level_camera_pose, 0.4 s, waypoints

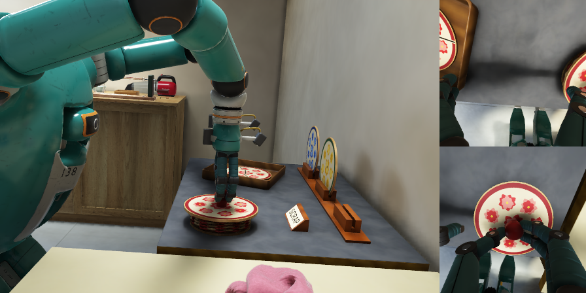R 22 268 841, 0 100 0, 19 0 -98, 20, tips 0 -19 145, 12 19 146, -12 19 146. L 24 262 1021, 0 100 7, -4 7 -100, 126, tips 0 94 132, 12 -93 134, -12 -94 134. Base. Camera 338, 1 20 98, 100 -6 0
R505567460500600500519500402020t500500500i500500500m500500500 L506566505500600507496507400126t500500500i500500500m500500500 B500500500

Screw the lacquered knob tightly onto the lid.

R505567460500600501519501402008t500499500 L506565505t500499501i500499500
